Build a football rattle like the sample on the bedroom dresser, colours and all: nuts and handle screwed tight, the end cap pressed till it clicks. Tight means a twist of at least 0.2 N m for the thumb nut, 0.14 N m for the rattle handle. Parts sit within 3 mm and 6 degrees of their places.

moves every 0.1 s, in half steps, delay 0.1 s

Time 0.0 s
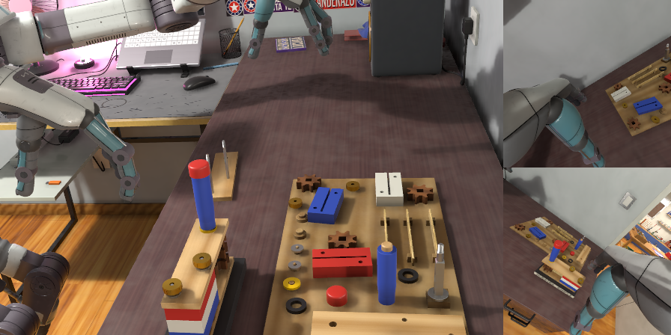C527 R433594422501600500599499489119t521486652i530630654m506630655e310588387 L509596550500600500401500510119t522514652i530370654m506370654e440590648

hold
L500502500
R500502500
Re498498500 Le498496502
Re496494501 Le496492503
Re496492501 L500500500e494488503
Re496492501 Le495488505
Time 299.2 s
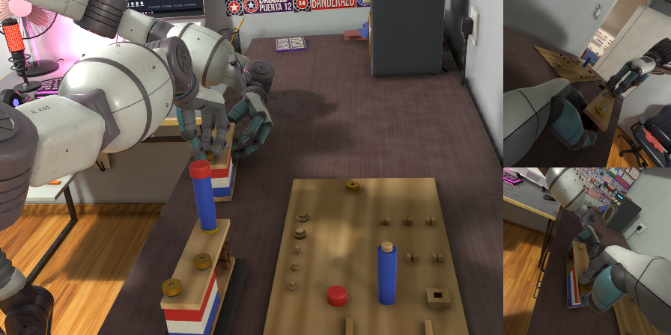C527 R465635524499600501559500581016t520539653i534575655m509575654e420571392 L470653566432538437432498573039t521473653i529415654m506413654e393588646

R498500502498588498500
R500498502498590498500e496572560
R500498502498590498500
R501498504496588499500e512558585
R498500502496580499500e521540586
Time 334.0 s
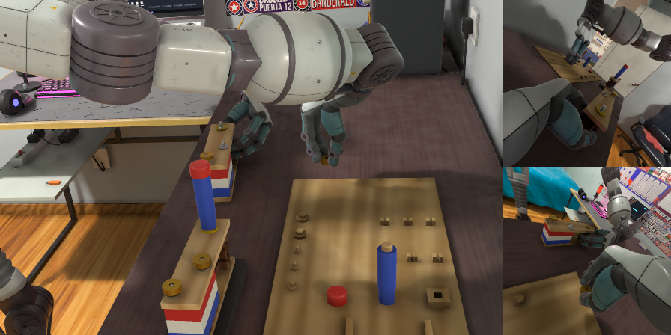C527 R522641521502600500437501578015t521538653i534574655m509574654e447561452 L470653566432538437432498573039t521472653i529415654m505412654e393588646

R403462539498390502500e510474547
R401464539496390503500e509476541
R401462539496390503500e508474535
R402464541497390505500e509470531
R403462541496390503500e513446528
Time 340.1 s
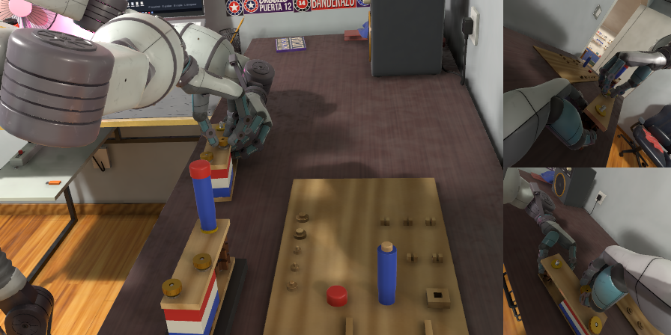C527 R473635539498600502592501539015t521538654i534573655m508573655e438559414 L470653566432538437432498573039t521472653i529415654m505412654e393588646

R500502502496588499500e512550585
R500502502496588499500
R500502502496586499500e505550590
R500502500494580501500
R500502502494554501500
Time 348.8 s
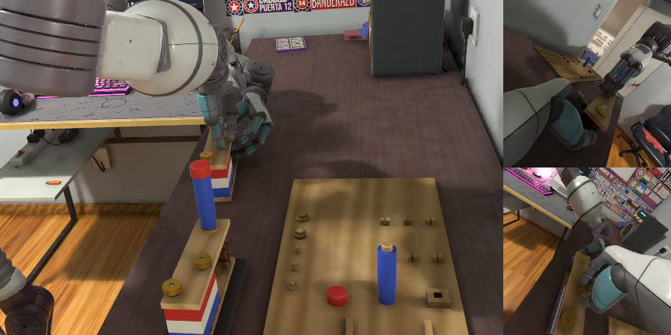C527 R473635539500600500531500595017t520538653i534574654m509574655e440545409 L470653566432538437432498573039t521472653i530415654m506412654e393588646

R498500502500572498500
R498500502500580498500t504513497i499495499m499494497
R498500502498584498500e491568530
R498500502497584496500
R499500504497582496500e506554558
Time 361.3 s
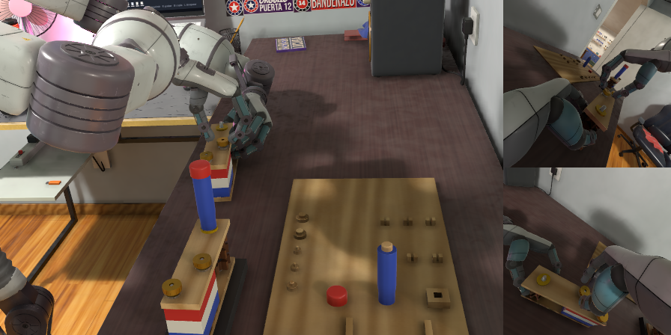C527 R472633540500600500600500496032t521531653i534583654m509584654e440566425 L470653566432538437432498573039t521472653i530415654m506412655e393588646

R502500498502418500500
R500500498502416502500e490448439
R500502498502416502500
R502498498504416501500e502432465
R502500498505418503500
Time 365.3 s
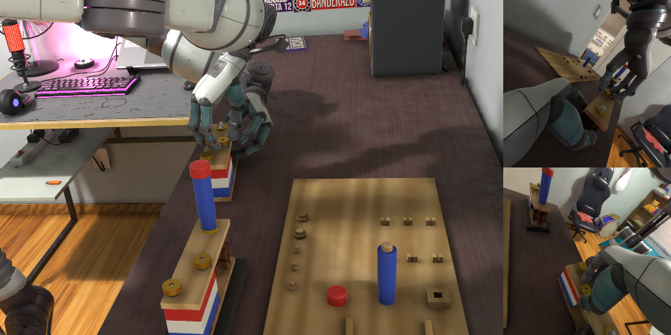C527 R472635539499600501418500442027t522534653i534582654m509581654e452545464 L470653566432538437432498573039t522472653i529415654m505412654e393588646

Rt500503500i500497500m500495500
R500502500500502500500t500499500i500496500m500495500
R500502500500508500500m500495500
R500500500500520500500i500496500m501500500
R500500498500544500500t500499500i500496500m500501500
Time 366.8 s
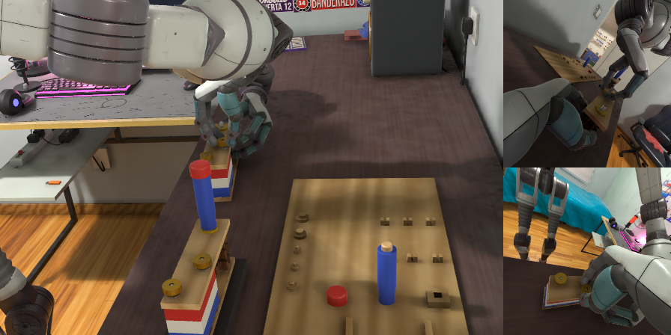C527 R472636539501600499422502562017t521537653i534575654m509574654e447550433 L470653566432538437432498573039t521472653i529415654m505412654e393588646

R500498498502582500500e481476424
R500500498502580500500
R500498498504576499500e489452447
R498498498504568499500
R498498498502558498500e504426487
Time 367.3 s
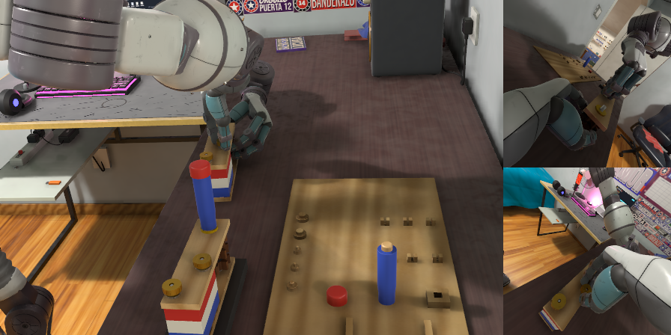C527 R472636539500600499480501598017t521538653i534575654m509574654e443544416 L470653566432538437432498573039t521472653i529415654m505412654e393588646

R498500498502552498500e502452489
R498500500502550500500e490504477
R496502501502552500500e476566464
R498498498500554498500e472582466
R498500500500560498500
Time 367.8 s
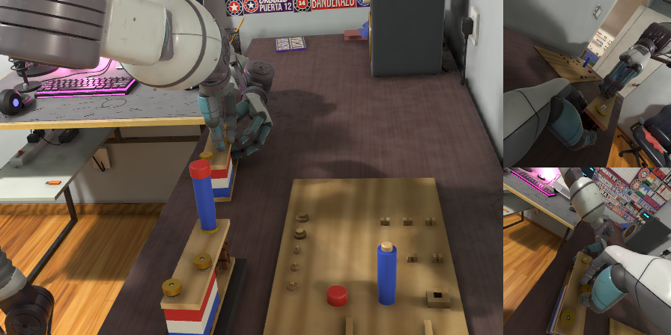C527 R472636539500600500527500596017t521537653i534575654m509574654e442540411 L470653566432538437432498573039t521472653i529415654m505412654e393588646

R500500502500568498500
R500498502500576498500
R498498502499580496500e487572520
R498498502497582496500
R501498504497582496500
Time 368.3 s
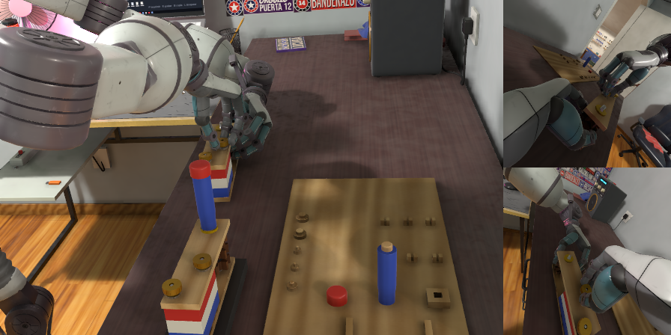C527 R472636539499600500577501564017t521538653i534575654m509574654e436559409 L470653566432538437432498573039t521472653i529415654m505412654e393588646

R501498504498584498500e505554564
R501498504498584498500
R500498502495582497500e516530582
R498500502496582499500e519528588
R498498502496568499500
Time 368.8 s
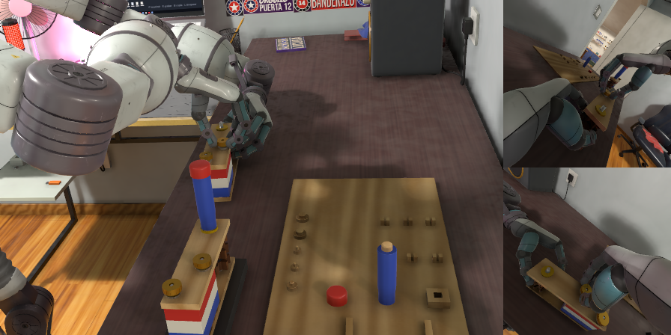C527 R472636539499600501600501498017t521538653i534575654m509574654e437572424 L470653566432538437432498573039t521472653i529415654m505412654e393588646

R498498502496538499500
R498498502496512499500
hold
Rt502509497i499496499m499495498
Rt502507498i499497500m499495499
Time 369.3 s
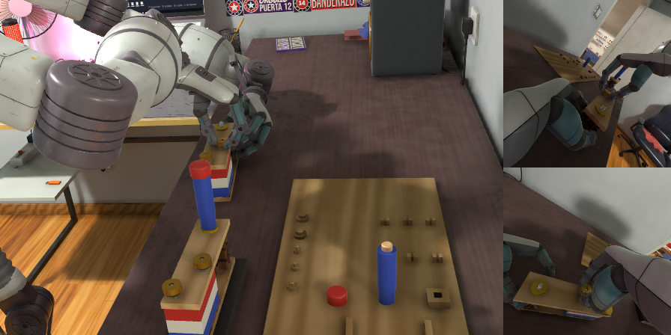C527 R472636539500600500595500468017t521538653i534575654m509574654e438576433 L470653566432538437432498573039t521472653i529415654m505412654e393588646

hold
R500496502
Rt501507498
hold
Rt501509498i500496499
Rt501510497i500495498m500495497
Rt501511497m500494497
Rt501508498i499496499m500495498
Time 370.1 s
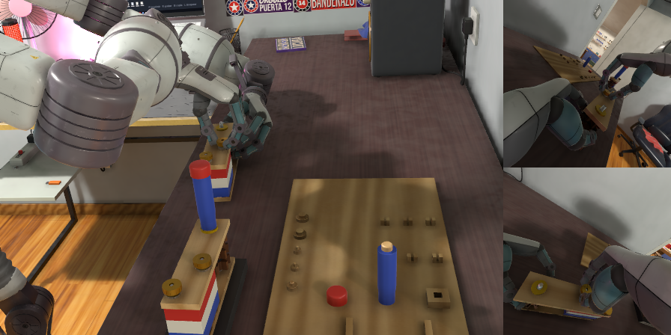C527 R472636539500600499595500468016t522538653i534575654m508573655e438575433 L470653566432538437432498573039t522472653i529415654m505412654e393588646

Rt500503500i499499500m500498500
Rt500499500i500501500m500500501
Ri500501500m500501500
R498498502500498500500t500499500i500501500
R498500500500492500500t500499500i500501500m500501499
R500500500500484500500t500497500i500503500m500502499
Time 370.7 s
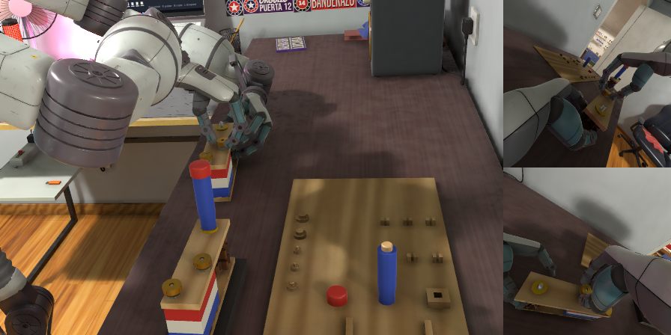C527 R472635539500600499595500469020t521536653i534577655m508576656e438575434 L470653566432538437432498573039t521472653i529415654m505412654e393588646

R500492500500474500500t500494500i500508500m500508499 Lt499490498m501504499
R500482500500464500500i500508500m500511499e503466461
R500482498502446500500t500497500e500454443
R502490498502430502500t501500500i500502500m500503500e496450428
R499500496502420502500t500501500e491454422
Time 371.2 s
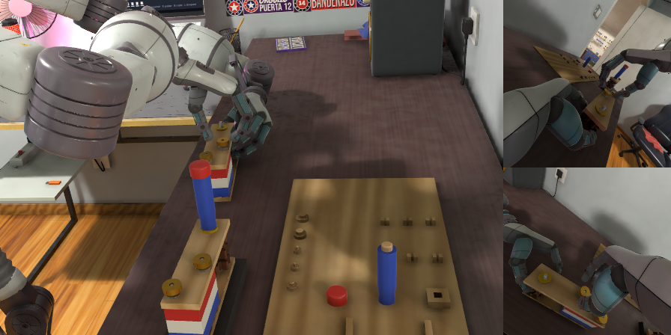C527 R472633540501600499600499495035t521530653i534585655m508586654e439569426 L470653566432538437432498573039t521472653i529415654m506412654e393588646

R501502496502416502500m501498500
R502500498502416502500e489448435
R502500498502416502500
R502498500504418501500e502434461
R500502498505418503500
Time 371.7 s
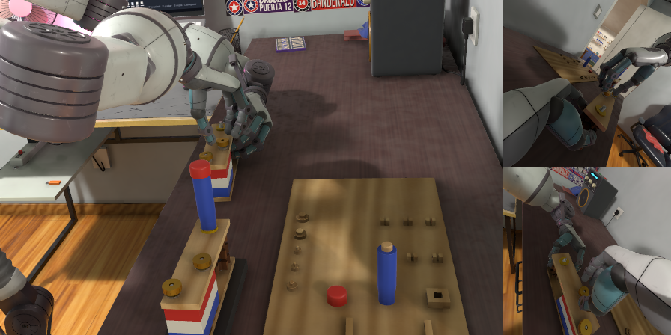C527 R472633539501600498575500567034t521531653i534585655m509585654e438556411 L470653566432538437432498573039t521472653i530415654m506412654e393588646

R502500498503424504500
R504498497503432504500
R504498499503440504500e522424523 Lt501490499
R504498499502444502500
R504498501502448502500
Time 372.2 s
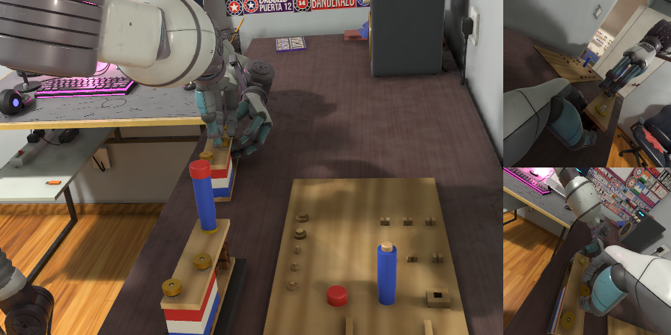C527 R472633539501600499523500597034t521531653i534585655m509585654e442539410 L470653566432538437432498573039t521472653i530415654m506412654e393588646

R500502500500448502500e500538510
R500500502500442502500e493580509
R500500500500436502500
R500502500500428502500
R504498501498422502500
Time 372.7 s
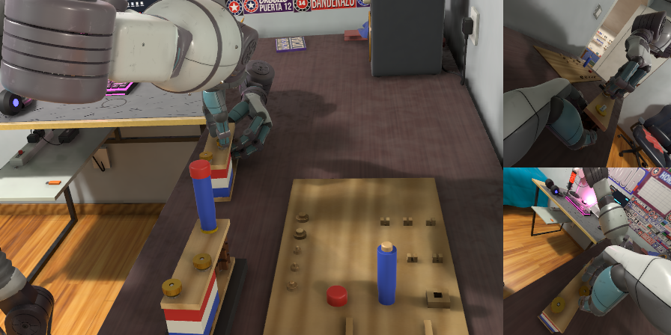C527 R472633539501600501473500596034t521531653i534585655m509585654e442547414 L470653566432538437432498573039t522472653i530415654m506412654e393588646

R501500504498418502500
R501502504498418502500e524510583
R500500502498418500500
R502500500496418501500
R500502500496416501500e522492594
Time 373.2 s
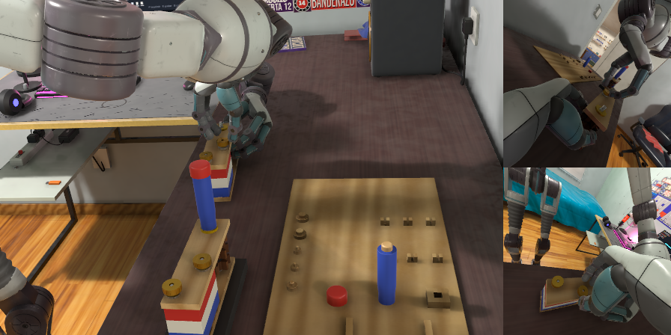C527 R473632540501600502417499556034t521531653i534585655m509585654e446553431 L470653566432538437432498573039t521472653i530415654m506412654e393588646

R500502500496416501500
R500500502496416499500e517480590
R500500502496418499500e517468586
R500500500496418499500e514460581
R500500500496418499500
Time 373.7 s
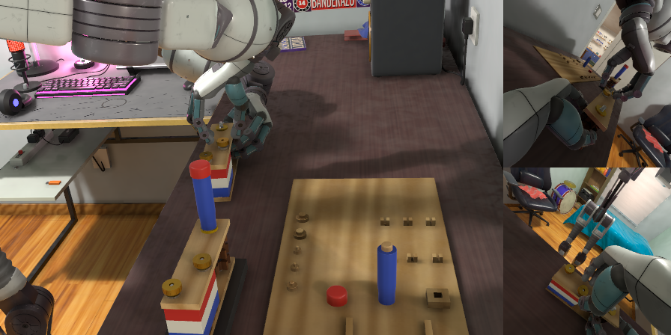C527 R472633540500600502401500488034t521531653i534585655m509585654e450550452 L470653566432538437432498573039t521472653i530415654m506412654e393588646

R500506500496426499500
R500516500496442499500e501490544
R502518498498464498500e501492528
R502510498e500496514
R500502498498496498500
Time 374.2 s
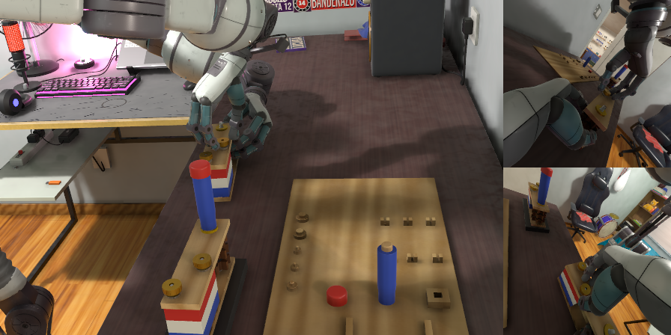C527 R472635540499600501419500442034t521531653i534585655m509585654e451546464 L470653566432538437432498573039t521472653i530415654m506412654e393588646

hold
hold
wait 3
R502502500
hold
hold
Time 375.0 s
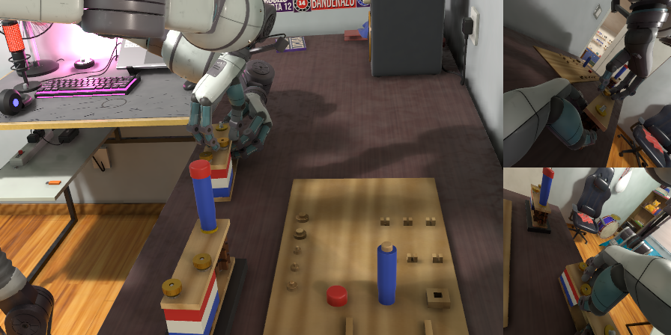C527 R472635540500600500419500441034t521531653i534585655m509585654e451545465 L470653566432538437432498573039t521472653i530415654m506412654e393588646

hold
R500502498t500502500i500497500m500498500
R498502498500502500500t500504500i500495500m500495500
Rt500504500i500495500
Rt500504500i500494500m500495500
R500500500500502500500t500504500i500494500m500495500
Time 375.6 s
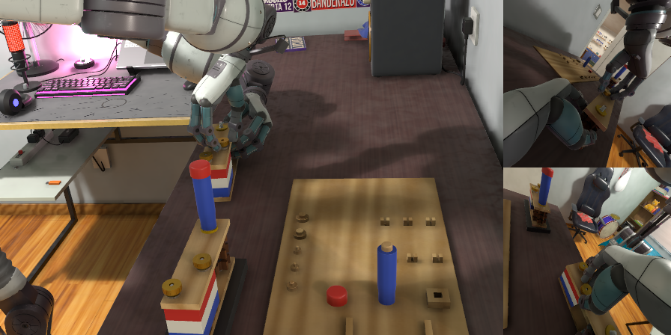C527 R472636539500600500419500442028t521534653i534582655m509582654e451546464 L470653566432538437432498573039t521472653i530415654m506412654e393588646

Rt500504500i500494500m500495500
Rt500504500i500494500m500495500
R500500500500502500500t500499500i500499500m500495500 Lt501489498m499505499
R500500500500510500500t500501500i499498499m499500500
R500500500500520500500t500506499i499496499m499499499
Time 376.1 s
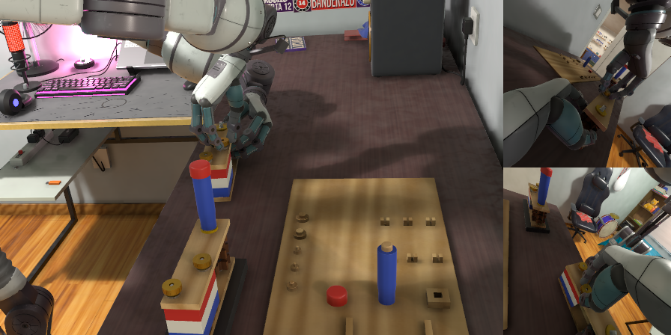C527 R472636539500600500418500443018t521537654i534575655m510575655e451546464 L470653566432538437432498573039t521472653i530415654m506412654e393588646

R500500500500544500500t501511497i499494498m499497498
R500500500500566500500t501509498e497516456
R502500500500580500500t501509498i499494498m500496499
R502500500502582500500t501509498i499494498e493516432
R500500500502582502500t502510497i499493498
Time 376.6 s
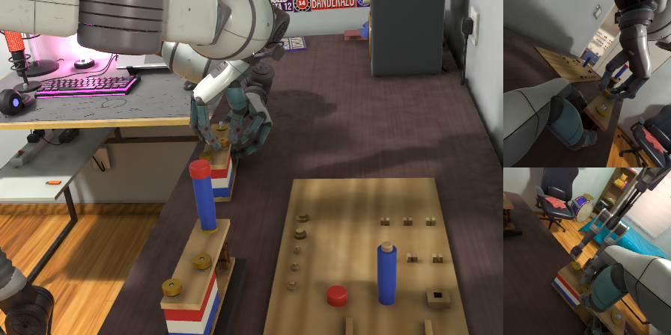C527 R472636539500600499402500481016t521538653i534575655m509574654e451549457 L470653566432538437432498573039t522472653i529415654m505412655e393588646

R502500500502582500500t502512497m500496498e488512417
R500500500502582502500i498492498m500495498
R500500498502584500500e482504408
R500500498502584500500
R502498498504582499500e477496411
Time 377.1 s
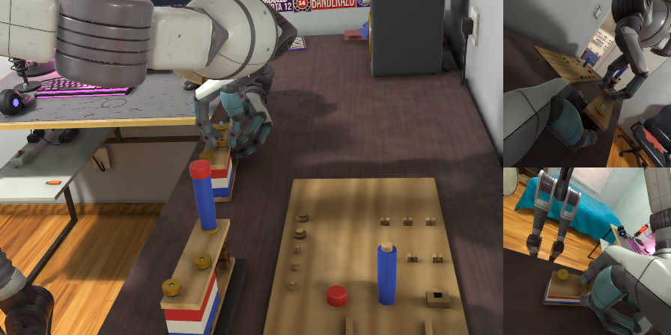C527 R472636539500600499414500550015t521539653i534574655m509574654e448552437 L470653566432538437432498573039t522472653i529415654m505412655e393588646

R500500498504582499500
R500500498504582499500e478480421
R500500498502580500500
R500500498502576500500
R500500500502568500500
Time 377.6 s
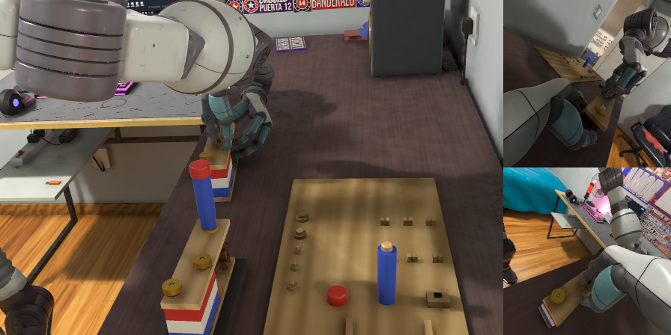C527 R473636539499600499467500594015t521539653i534574655m509574654e443548418 L470653566432538437432498573039t522472653i529415654m505412655e393588646

R498500498502560498500
R500500498502554498500e496470478
R500500498502552498500
R498500500500552500500
R498500500500552500500
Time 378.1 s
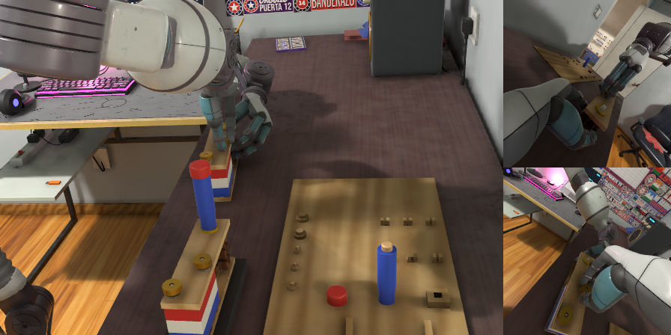C527 R472636539499600500519500598015t521539653i534574655m509574654e442540411 L470653566432538437432498573038t522472653i529415654m505412655e393588646

R498500500500558498500
R498500500500566498500
R500500500500574498500
R500500500500580498500e485576517
R500500502498582498500
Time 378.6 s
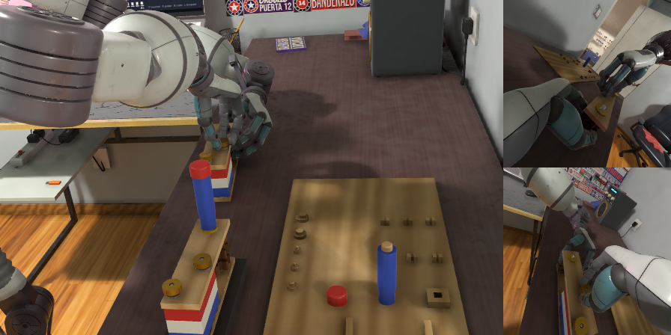C527 R472636539499600501566500575015t521539653i534574655m509574654e438553408 L470653566432538437432498573039t522472653i529415654m505412655e393588646

R500500502498584498500e502560550
R500500502498584498500
R500500502498582498500e510552573
R500500502496582499500
R500498502496582499500e509546588
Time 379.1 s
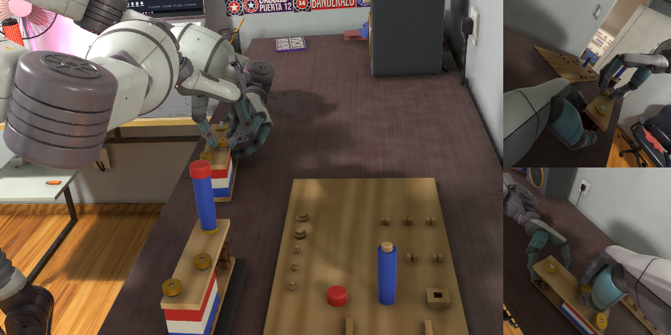C527 R472636539499600503599500513015t521538653i534574655m509574654e437568419 L470653566432538437432498573039t522472653i529415654m505412655e393588646

R498498502496568499500
R498498502496538499500
R498500502496514501500
R500500500496502501500
hold
